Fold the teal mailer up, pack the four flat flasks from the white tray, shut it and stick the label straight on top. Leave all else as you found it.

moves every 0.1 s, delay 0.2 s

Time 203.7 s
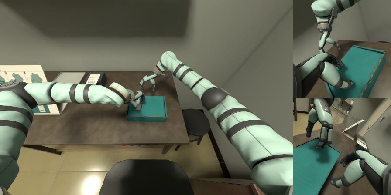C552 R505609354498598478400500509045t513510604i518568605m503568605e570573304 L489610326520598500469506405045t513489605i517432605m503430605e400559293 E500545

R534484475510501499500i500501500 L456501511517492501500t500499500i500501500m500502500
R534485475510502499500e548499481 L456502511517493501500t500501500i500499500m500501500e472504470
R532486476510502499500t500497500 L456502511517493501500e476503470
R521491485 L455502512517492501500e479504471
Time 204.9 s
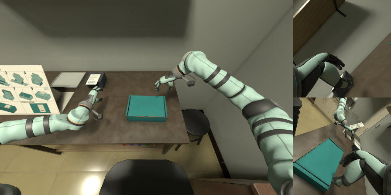C552 R524600341500600500401500513042t513512604i518566605m503567605e600573293 L431613345504570571496571430040t513487604i517434605m503435605e374565259 E500545

L457503514517492501500e503515497
L463505519515493500500e507519503
L470509525512495500500
L481513530507497501500
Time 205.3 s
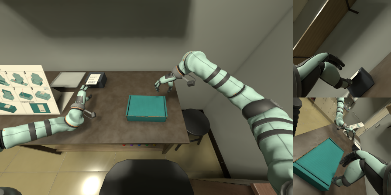C552 R525600342500600500401500513042t513512604i518566605m503567605e600573293 L411614352495550586503586450040t513487604i517434605m503435605e374570255 E500545

L492514532
L499508521
L502501506500499500500
hold
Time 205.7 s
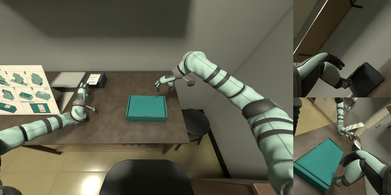C552 R525600342500600500401500513042t513512604i518566605m503567605e600573293 L403620365492542590504591458040t513487604i517434605m503435605e380580261 E500545

hold
hold
hold
L502498501
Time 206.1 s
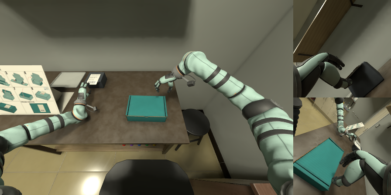C552 R525600342500600500401500513042t513512604i518566605m503567605e600573293 L403621365491542590504591458040t513487604i517434605m503435605e381581262 E500545

L502498501
hold
hold
L499499508t500498500i500502500m500502500
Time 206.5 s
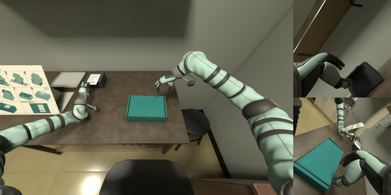C552 R524600341500600500401500513042t513512604i518566605m503567605e600573293 L404621366491542590504591458040t513487604i517434605m503435605e381581262 E500545

L498500517t500495500i500505500m500505500
L498500519m500505500
L499500517t500496500i500505500m500505500
L499499515t500496500i500505500m500505500e509501514
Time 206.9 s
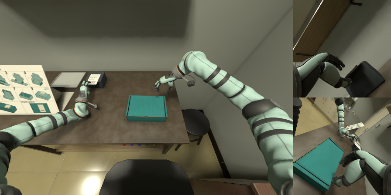C552 R525600342500600500401500513042t513512604i518566605m503567605e600573293 L403621371491542590504591458034t513484604i517438605m503438605e383582265 E500545

L499498511t500496500i500505500m500505500e508500512
L500498505t500496500i500505500m500505500
Lt500496500i500505500m500505500
Lt500496500i500505500m500505500
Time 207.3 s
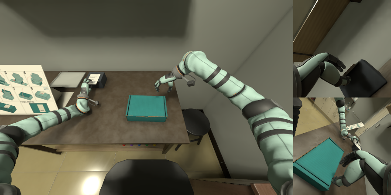C552 R524600341500600500401500513042t513512604i518566605m503567605e600573293 L402622377491542590504591458022t513479604i517444605m503445605e387583270 E500545

Lt500496500i500505500m500505500
Lt500496500i500505500m500505500
Lt500495500i500505500m500505500
Lt500495500i500505500m500505500
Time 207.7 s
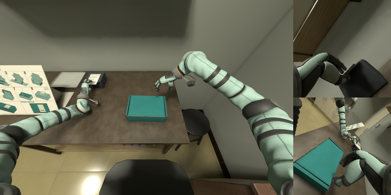C552 R525600341500600500401500513042t513512604i518566605m503567605e600573293 L402622377491542590504591458013t513475605i517450605m503450605e387583270 E500545

Lt500495500i500506500m500506500
Lt499495500
Lt499495500m500501500
Lt500496498i500503498m500502498
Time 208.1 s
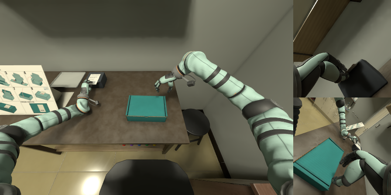C552 R524600341500600500401500513042t513512604i518566605m503567605e600573293 L402622377491542590504591458002t513470605i517455606m503456606e387583270 E500545

Lt501492497i500506498m500504498
Lt501490496i500508497m500506497
hold
L501497499
